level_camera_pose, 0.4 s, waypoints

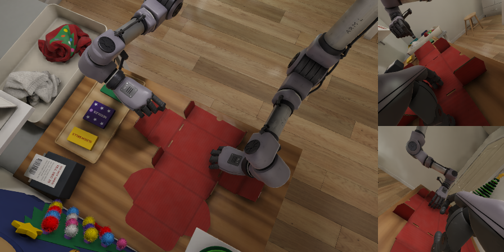R -140 756 330, 28 94 -19, 78 -34 -53, 24, tips 15 19 108, 23 73 110, 5 44 75, -11 40 66, -27 38 60. L 109 873 184, -1 100 -1, 86 0 -51, 73, tips 15 -3 125, 25 -91 126, 5 -92 125, -15 -94 122, -38 -93 108. Base. Camera 890, -3 94 34, 100 3 0
R465689332528594481578466447024t500500500i500500500m500500500r500500500l500500500 L527718296499600499586500449073t500500500i500500500m500500500r500500500l500500500 B500500500

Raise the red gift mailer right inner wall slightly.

R465689333528594481578466447072t500475515i502527515m500540547r500500499 L528721297500600500586500450076t500501500i500499500m500499501
